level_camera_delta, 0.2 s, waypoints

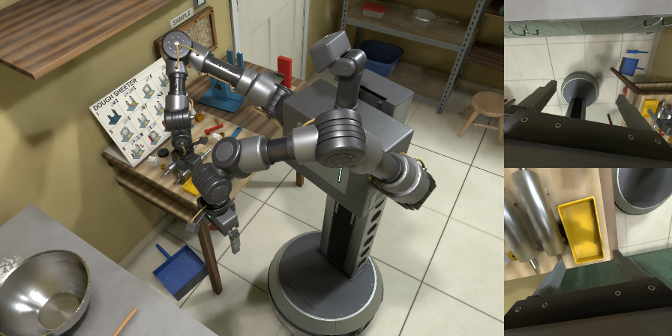R -291 1123 1012, 0 100 0, 83 0 -56, 88. L -125 885 586, 0 100 0, -65 0 76, 110. Base. Camera 1213, -4 73 68, 100 5 0

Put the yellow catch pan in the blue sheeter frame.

R499500499500500500500 L500500500 B500500500
